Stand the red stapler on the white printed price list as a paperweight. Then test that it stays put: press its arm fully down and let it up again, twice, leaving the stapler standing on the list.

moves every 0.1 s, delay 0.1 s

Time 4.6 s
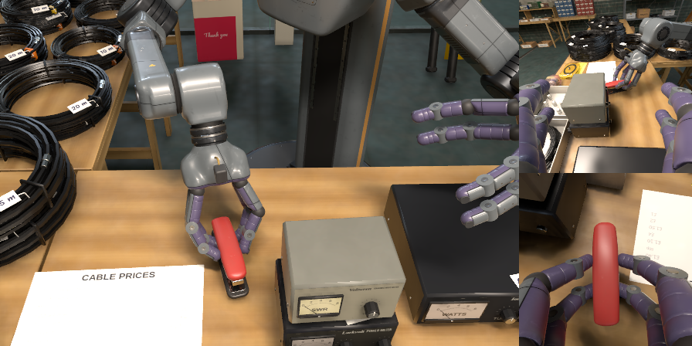C544 R490670382515585449404500473029t522476676i522525676m478517674r478484674e440630513 L567614372407537491494509599151t522588676i522412676m478412676r478588676e638644472

R500483501
R499492501
hold
hold
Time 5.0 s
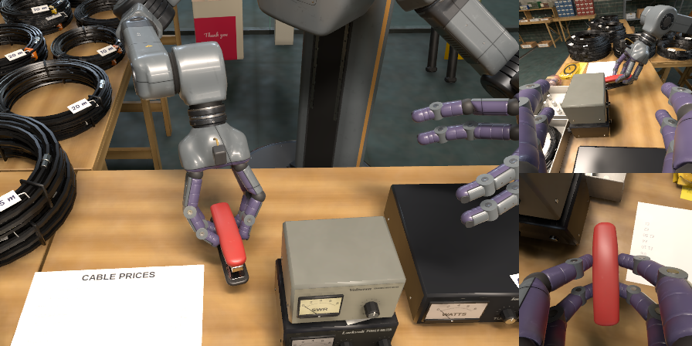C544 R490661382514585449404500473029t522476676i522525676m478517674r478484674e439626511 L567614372407537491494509599151t522588676i522412676m478412676r478588676e638644472

hold
R496499498
R489499494500502500500t500520492i500472488m500483493r500516493
R479498488500504500500
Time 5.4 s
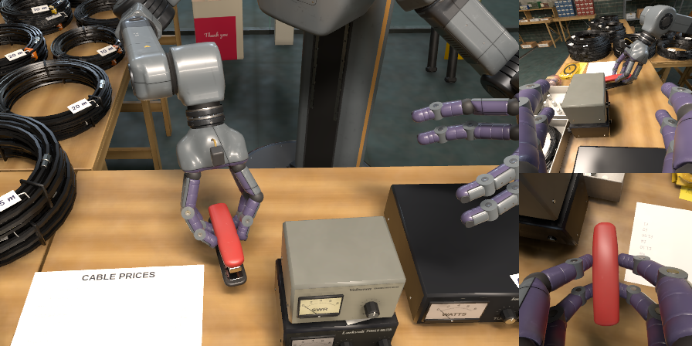C544 R488661381514585449404500473029t522476676i522525676m478517674r478484674e439626511 L567614372407537491494509599151t522588676i522412676m478412676r478588676e638644472

R470498483499506500500
R463498480498508500500e502494495
R459498478498508500500e503493494
R458499477498508500500e505491491
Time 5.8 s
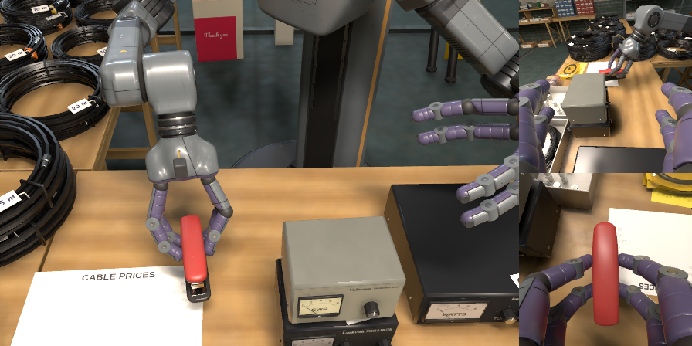C544 R474661373509584447402500483029t522476676i522525676m478517674r478484674e439623509 L567614372407537491494509599151t522588676i522412676m478412676r478588676e638644472

R457498476498509500500
R458498476498509500500
R459501477498509500500
R465512480498507501500
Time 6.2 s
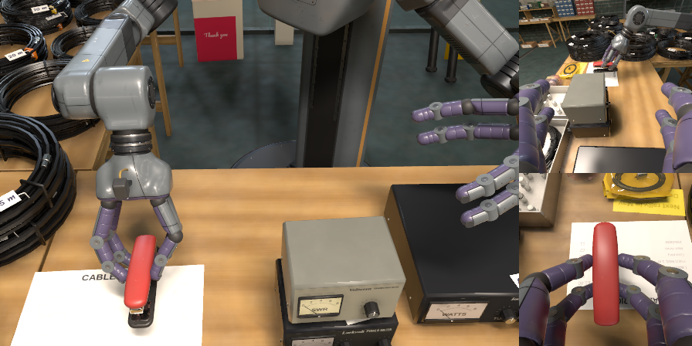C544 R455661362503583445400501495029t522476676i522525676m478517674r478484674e442618505 L567614372407537491494509599151t522588676i522412676m478412676r478588676e638644472

R472523485498506501500
R484526492
R494522497
R499515500t500521492i500471488m500484494r500515494
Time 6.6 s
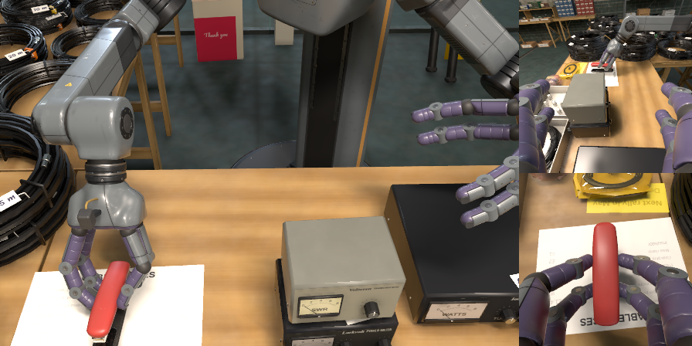C544 R446669357499583444400501502029t522476676i522525676m478517674r478484674e448614500 L567614372407537491494509599151t522588676i522412676m478412676r478588676e638644472

R501508500
R500503500
hold
hold
Rt500516494i500478491m500488495r500511496
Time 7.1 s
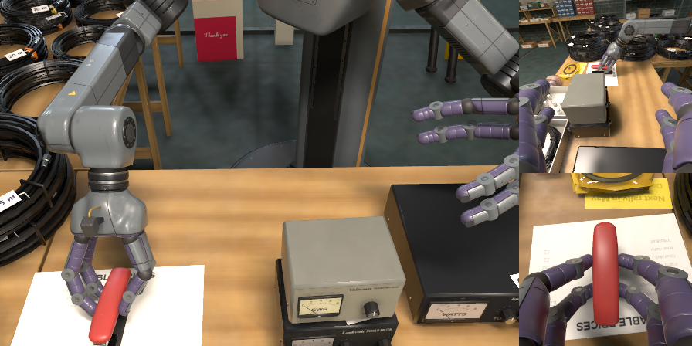C544 R445673356499582443400500502029t522476676i522525676m478517674r478484674e449616500 L567614373407537491494509599151t522588676i522412676m478412676r478588676e638644472

R500501500t500505499i500492498m500496499r500504499
R500500500t500499500i500501500m500501500r500499500
Rt500498500i500502500m500502500r500498500
R500500500t500497500i500503500m500503500r500497500
R500498500t500496500i500503500m500504500r500496500
R500495499499500500500t500489500i500511500m500515501r500484501
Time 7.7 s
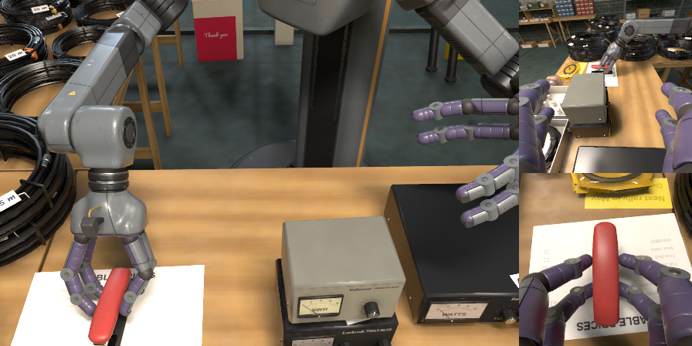C544 R445673356499582443400500502035t522473676i522528676m478519675r478481674e449616500 L567614373407537491494509599151t522588676i522412676m478412676r478588676e638644472

R500490497498500500500t500488499i500511499m500518501r500481501
R500483493497500500500
R500476490495500500500t500497500
R503473487493500500500i500501500
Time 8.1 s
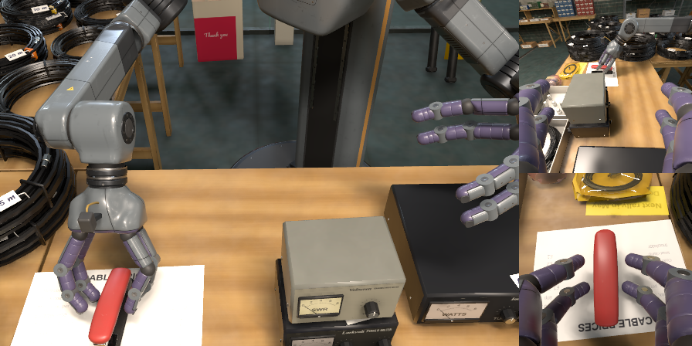C544 R445670355499581441400500502056t522462676i522537676m478534676r478466675e448614500 L567614373407537491494509599151t522588676i522412676m478412676r478588676e638644472

R507474486492500500500m500502500
R516482488492500500500
R522492491492500501500r500499500
R519499494494500501500
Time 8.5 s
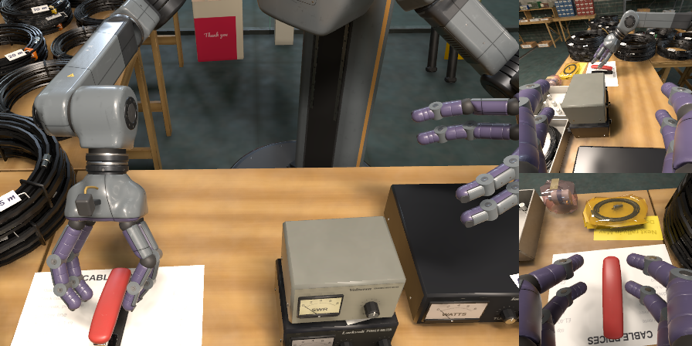C544 R449658349499574432400500502059t522461676i522539676m478539676r478462675e448613499 L567614373407537491494509599151t522588676i522412676m478412676r478588676e638644472

R512501497497500500500
R505505499e503506501
R502509499e505507501
R500514499
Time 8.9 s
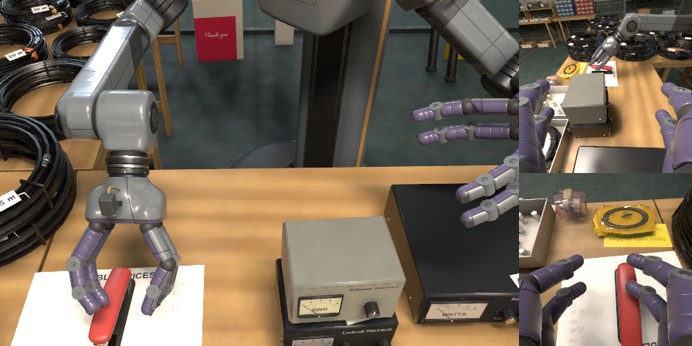C544 R455659347498570428400500502059t522461676i522539676m478539676r478461675e449616500 L567614373407537491494509599151t522588676i522412676m478412676r478588676e638644472

R500517498
R499518498
R499517499
R499514501m500501501
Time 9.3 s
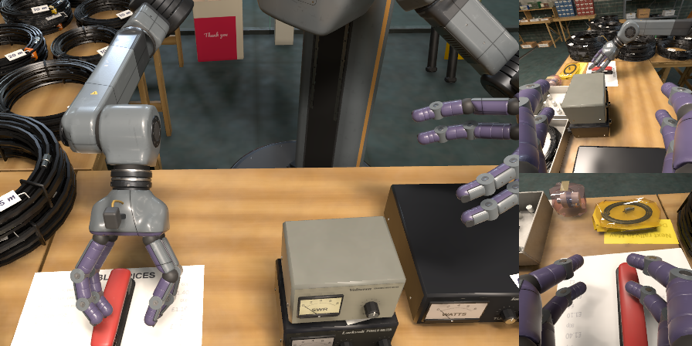C544 R455664346498569428400500502059t522461676i522539676m478539675r478461675e452617499 L567614373407537491494509599151t522588676i522412676m478412676r478588676e638644472

R498512501
R498507501m500500502
R498500502
R498492503m500501502
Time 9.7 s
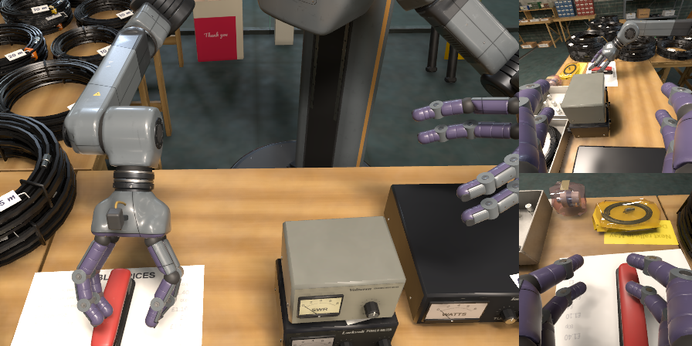C544 R455664346497569428400498502059t522461676i522539676m478539675r478461675e452617499 L567614373407537491494509599151t522588676i522412676m478412676r478588676e638644472

R498485504
R499486503
R499491501
R500498499
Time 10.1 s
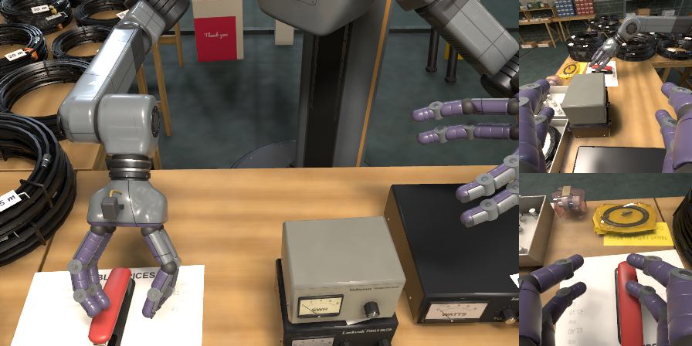C544 R455659347498570428400499502059t522461676i522539676m478539677r478461675e449616500 L567614373407537491494509599151t522588676i522412676m478412676r478588676e638644472

R500506499m500500499
R500513499
R500517498
R500518498
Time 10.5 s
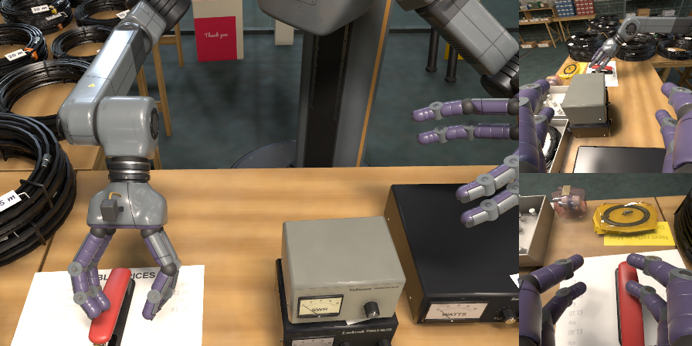C544 R455661346498570428400500502059t522461676i522539676m478539676r478461675e450616500 L567614373407537491494509599151t522588676i522412676m478412676r478588676e638644472

R500517499
R499514501m500500501
R499512501
R498507501
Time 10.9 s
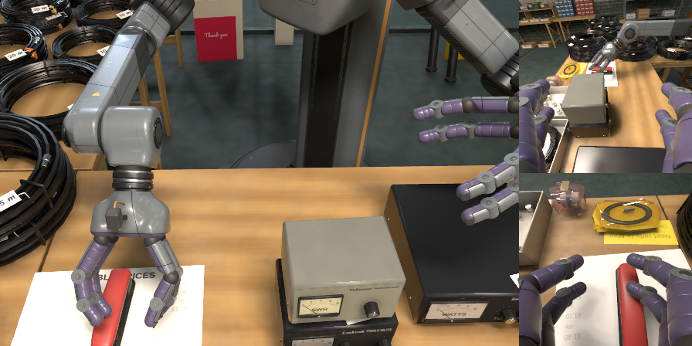C544 R455664346498569428400498502059t522461676i522539676m478540675r478461675e452617499 L567614373407536491494510599151t522588676i522412676m478412676r478588676e638644472

R498500502m500499502
R499492503
R499485504
R500486503
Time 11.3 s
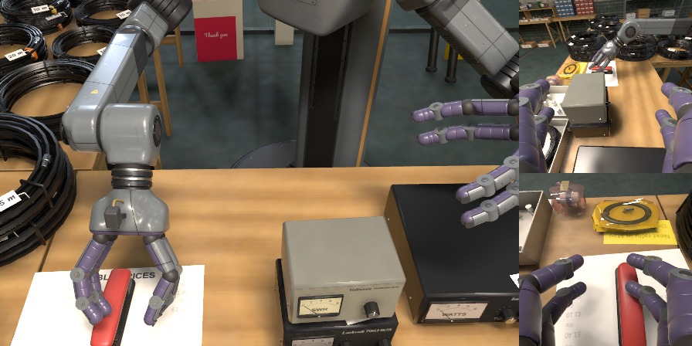C544 R455663346498570428400499502059t522461676i522539676m478539676r478461675e450617500 L567614372407537491494509599151t522588676i522412676m478412676r478588676e638644472

R499490501
R500494499m500500499
hold
hold
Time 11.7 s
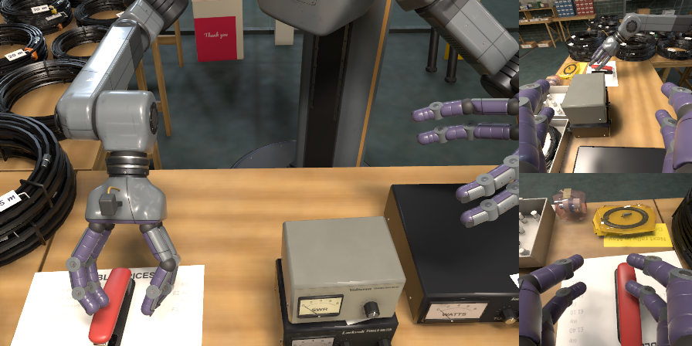C544 R455658347498570429400500502059t522461676i522539676m478539677r478461675e449615500 L567614372407537491494509599151t522588676i522412676m478412676r478588676e638644472

R500499500499500500500
hold
hold
R500495502t500496499i500504500m500504500r500496500
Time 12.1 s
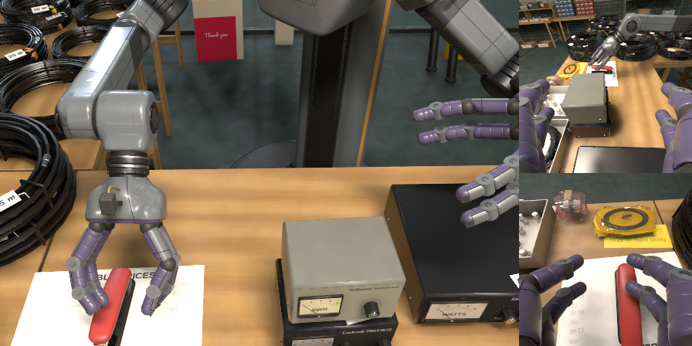C544 R455658347498569428400500502059t522461676i522539676m478539676r478461675e449616500 L567614372407537491494509599151t522588676i522412676m478412676r478588676e638644472

R500489504t500487499i500512500m500513500r500487500
R501479507t500480500i500520500m500520500r500480500
R501470511t500480500i500521500m500521500r500479500e488498506
R502464518r500486500e483500510
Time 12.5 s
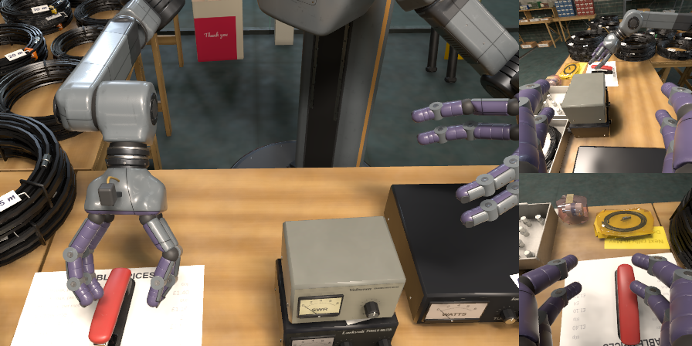C544 R455653348498569428400500502082t522449676i522550676m478550676r478450676e446615501 L567614372407537491494509599151t522588676i522412676m478412676r478588676e638644472

R504463524t500494500
R504468527
R504476527
R503485520
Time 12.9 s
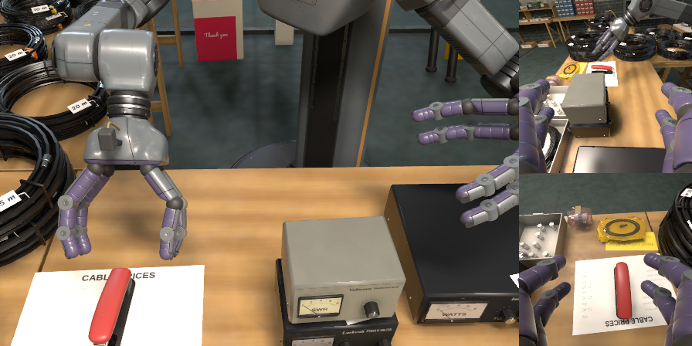C544 R456639356498569427400500502108t522436676i522563676m478563676r478437676e437615507 L567614372407537491494509599151t522588676i522412676m478412676r478588676e638644472

R502492512
R501497506
hold
R500500500
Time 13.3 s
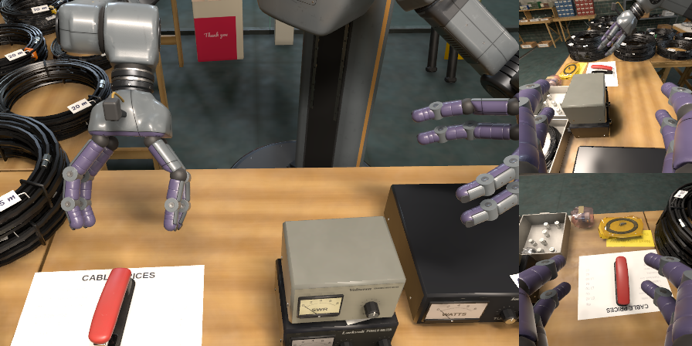C544 R457633364498569428400500502109t522436676i522564676m478564676r478436676e433615511 L567614372407537491494509599151t522588676i522412676m478412676r478588676e638644472

hold
hold
hold
hold
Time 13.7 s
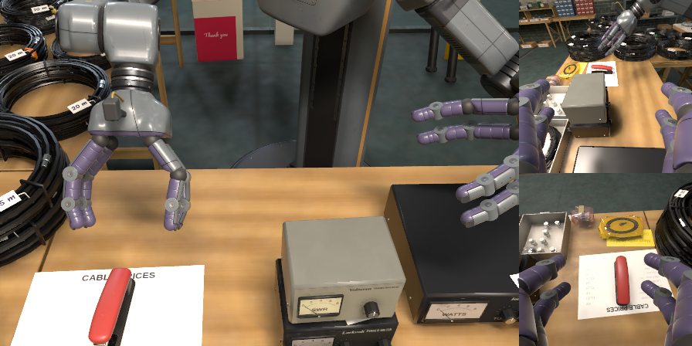C544 R457633364498569428400500502109t522436676i522564676m478564676r478436676e433615511 L567614372407537491494509599151t522588676i522412676m478412676r478588676e638644472

hold
hold
hold
hold
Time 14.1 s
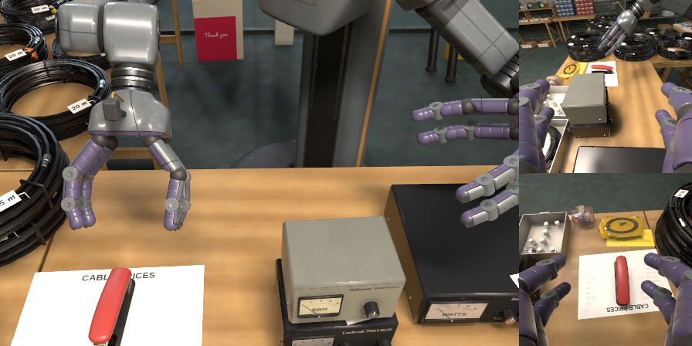C544 R457633364498569428400500502109t522436676i522564676m478564676r478436676e433615511 L567614373407537491494509599151t522588676i522412676m478412676r478588676e638644472

done
